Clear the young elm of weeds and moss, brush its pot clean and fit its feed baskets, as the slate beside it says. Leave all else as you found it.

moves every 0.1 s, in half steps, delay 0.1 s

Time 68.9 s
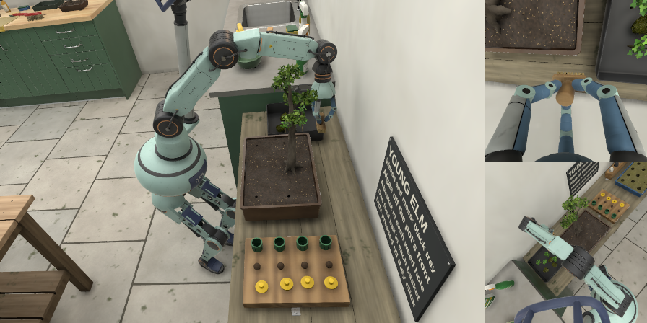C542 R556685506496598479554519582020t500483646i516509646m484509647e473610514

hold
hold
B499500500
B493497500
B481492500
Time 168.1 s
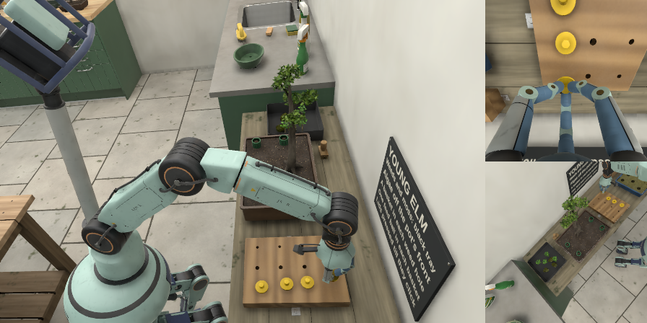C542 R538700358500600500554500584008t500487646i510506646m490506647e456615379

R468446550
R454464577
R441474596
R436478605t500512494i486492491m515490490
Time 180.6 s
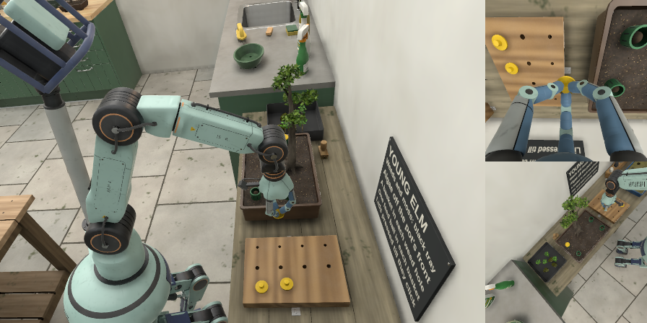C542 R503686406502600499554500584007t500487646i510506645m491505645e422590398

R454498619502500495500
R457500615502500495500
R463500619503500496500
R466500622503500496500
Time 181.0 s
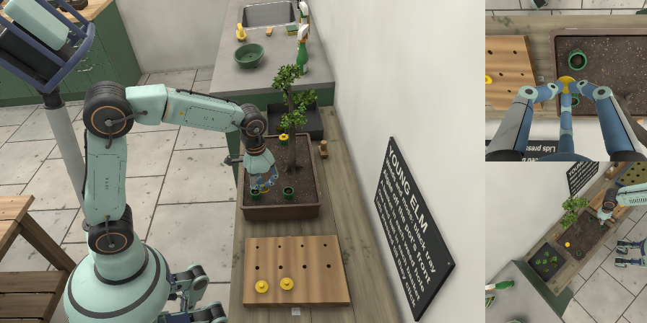C542 R494686432506600499554497584007t500487646i510506645m491505645e417589402

R477500621502500495500
R484498627502500495500m515488489
R492496625502500495500
R499496626
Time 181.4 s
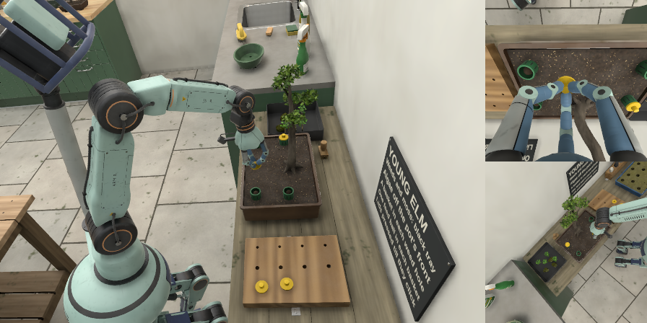C542 R490685459510599499554495584007t500487646i510506645m491505645e420592410

R505498624503500496500
R507498623502500495500
R505496615500500496500
R504498602500500496500
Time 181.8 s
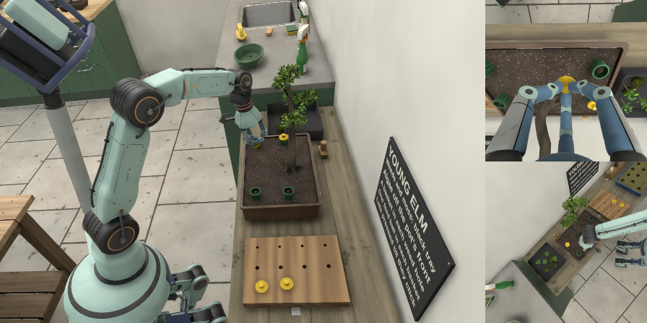C542 R491684485513599499554494584007t500487646i510506645m491505645e427600424

R503498578
R504498556503500496500
R502500528t500513493i489489492m512489492
Rt500511494i492491494m509491494
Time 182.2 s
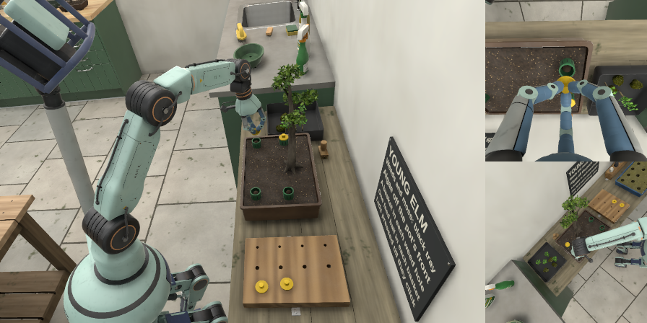C542 R492684498515599499554493584008t500487646i510506645m491505645e429606432

Rt500512494
hold
R500502500
R500514500
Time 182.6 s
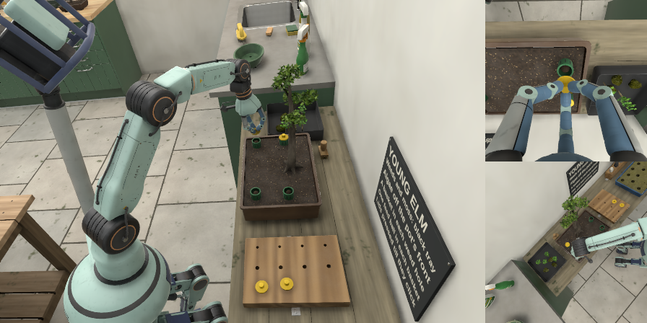C542 R492684498515599500554492584008t500486646i511505645m491505645e429606432

R497528499
R497532499
R497530499
R497526499
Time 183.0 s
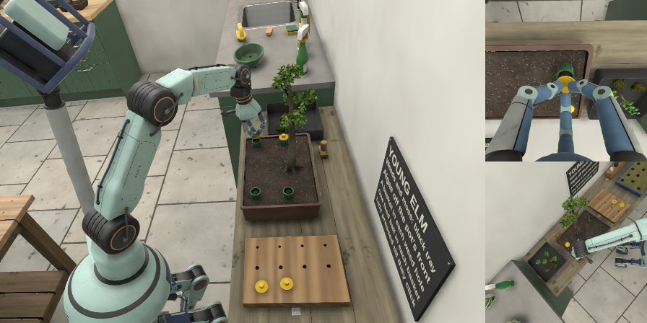C542 R491691498515599500554492584008t500486646i511505645m491505645e430606432

R500520500
R500514500
R497508499
R493504499
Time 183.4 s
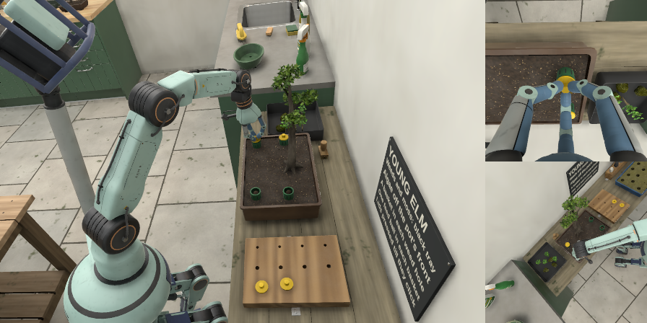C542 R491694498515599500554492584008t500487646i511505645m491505645e430607433

R489504501m508491493
R494504501499500507500
R500506500499500516500t500514492i490491493m511489492
R504508500500500520500t500515492i489489492m513488491
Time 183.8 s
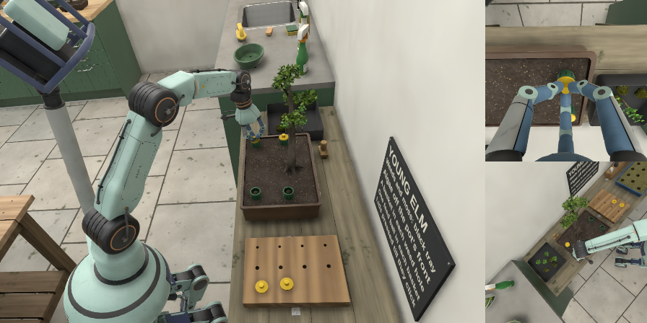C542 R490694498510600499555495584008t500487646i510506645m490505645e431608433

R506510499500500520500t500516491i487487491m515487489
R507512501500500513500
R504516500501500506500
R502518499
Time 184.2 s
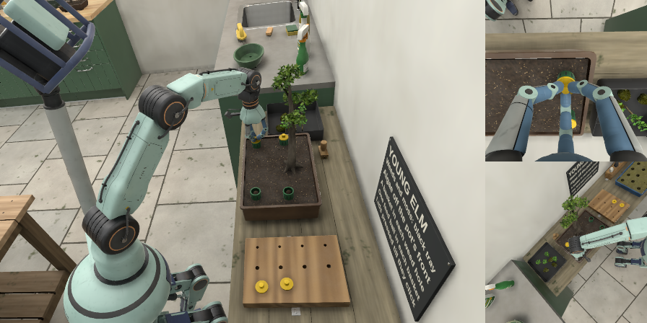C542 R491695498500600500555500584007t500488645i510506645m490505645e435612435

R500520500
R498526501t500515493i483490489m518490489
R498528501
hold
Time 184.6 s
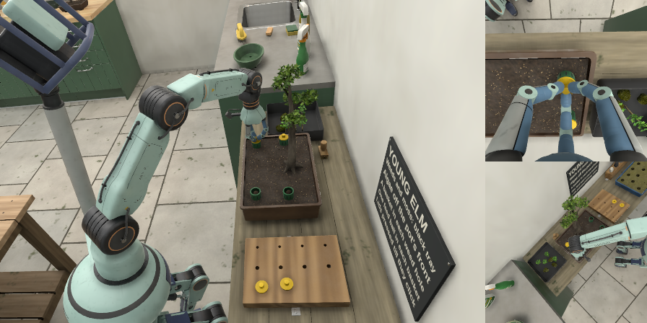C542 R491695498500600501555500584007t500488645i510507645m490506645e435612435

R501530502
hold
hold
R501520502t500509496i489493493m512493493
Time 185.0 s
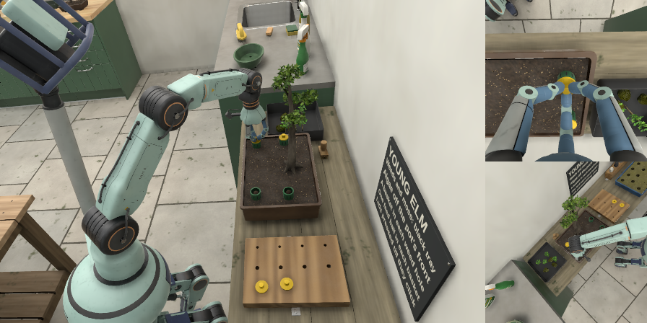C542 R491695498500600500555500584007t500489645i510507645m490506645e435612435

R501512502t500502499i497498499m503498499
R500502500t500498500i501501500m499501500
R502492499t500496500i503502500m497502500
R501474497t500494500i505503500m494503500
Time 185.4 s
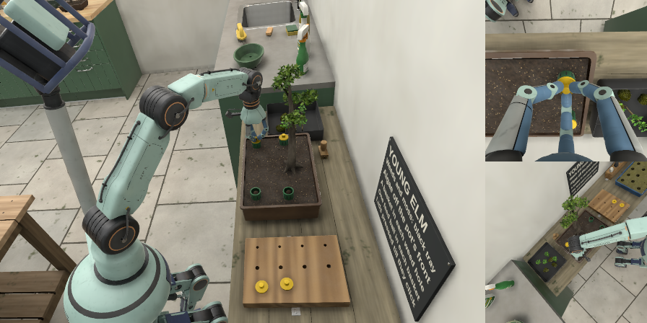C542 R491694498500600500555500584012t500486646i511508646m489507645e435612435

R500458491t500498500i502501500m497501500
R498460472t500498501i503500501m497501501
R499472450499500498500
R498486421500500496500t500499501i502500501m498501501
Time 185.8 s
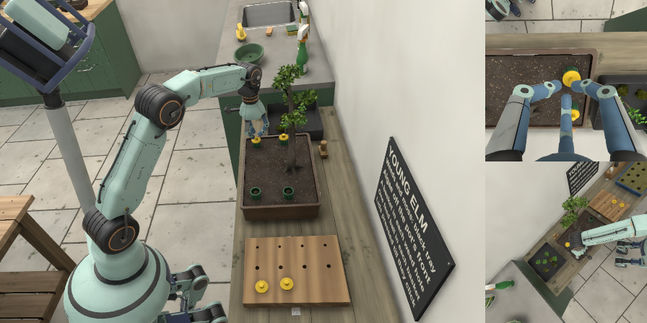C542 R491687491501600500555500584019t500482646i515509646m485509646e432606429

R498498402t500499500
R498504386498500496500t500499500
R497506380498500496500
R498508377498498496500
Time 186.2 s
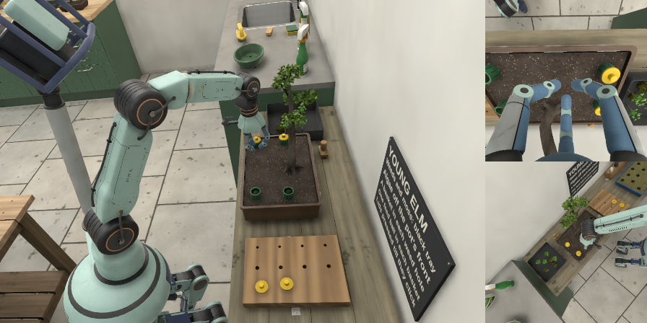C542 R491687468504600500555498584021t500481646i516510646m484510646e425596415

R500508377498498496500
R504510377
R509510379
R515512380
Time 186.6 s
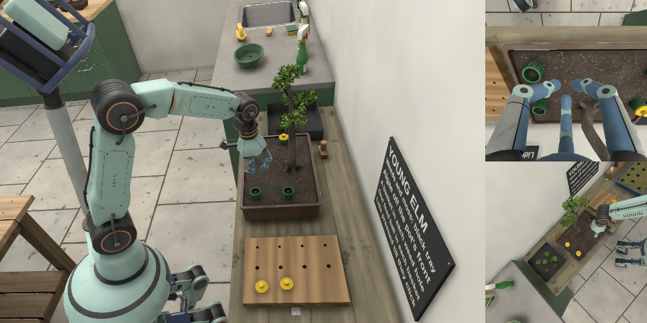C542 R491689441505600501554496584022t500481646i516510646m484510646e418590404

R517514381
R523516383
R526518382496500502500
R528520381497500504500
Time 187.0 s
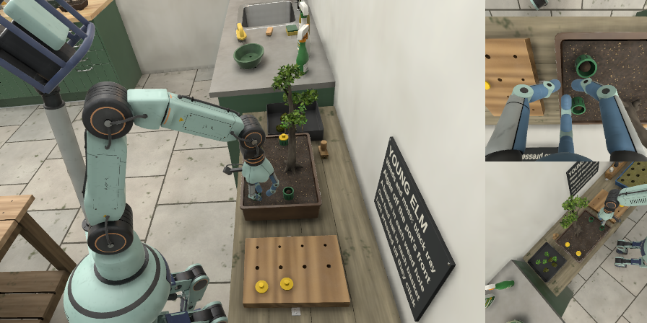C542 R496693415505600501554497584022t500481646i516510646m484510646e418589399

R529520383
R529518383499500503500
R529518383
R529518383497500504500
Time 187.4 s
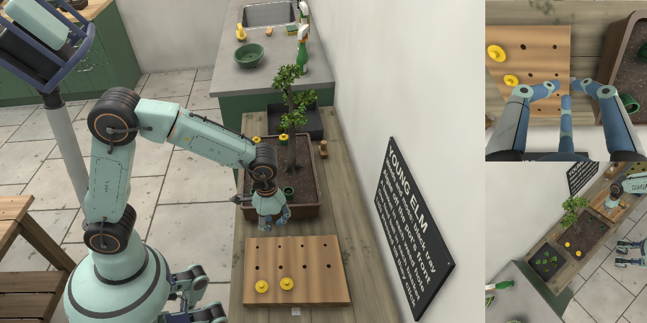C542 R502697388503600501554498584022t500481646i516510646m484510646e425591394

R528518385
R526518395499500503500
R522516406
R517512428498500501500
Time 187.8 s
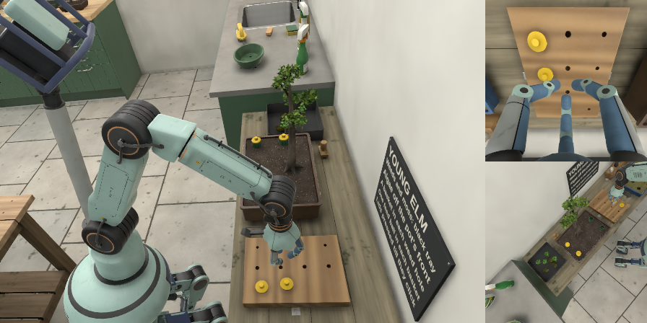C542 R507701365500600501554499584022t500481646i516510646m484510646e434596387

R513508448
R508504474
R503502492498500501500
R500500500
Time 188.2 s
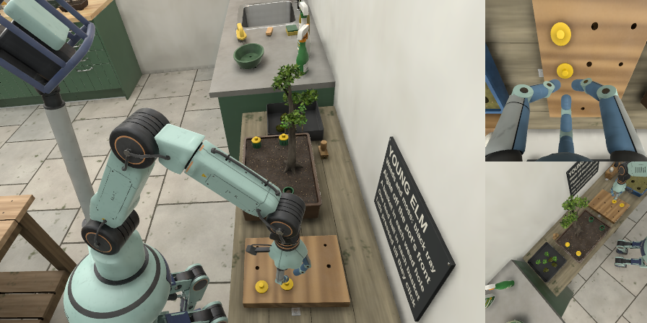C542 R509702358500600501554500584022t500481646i516510646m484510646e437598384

hold
R498502501
R496518500
R494534501
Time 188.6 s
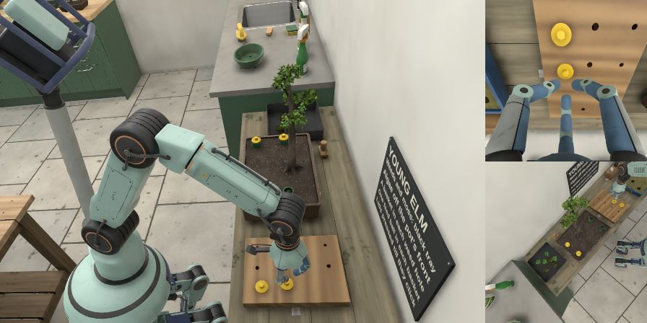C542 R509703358500600500554500584022t500481646i516510646m484510646e437598384

R492542502499502498500
R494540501
R496534500
R497528499
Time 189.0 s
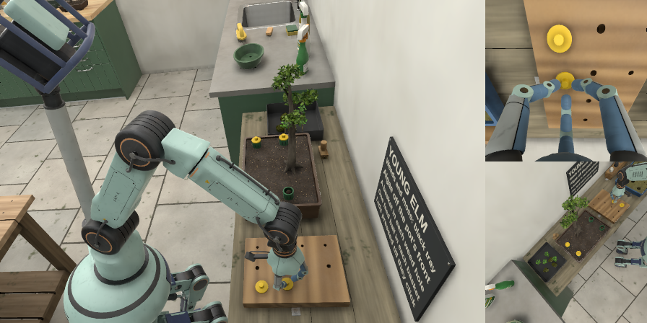C542 R507712358501600500555500584022t500481646i516510646m484510646e440600383

R498516501
hold
R500500500
Rt500504500i496497500m504497500
hold
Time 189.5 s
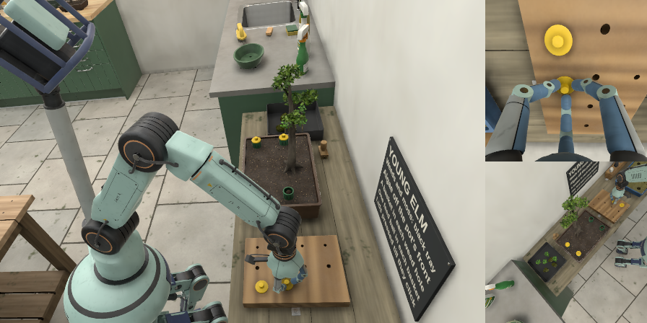C542 R507714358501600500555500584022t500481646i516510647m484510646e441600383

Rt500504500i496497500m504497500
Rt500504500i495497500m505497500
Rt500504500
Rt500499500i495497500m501500500
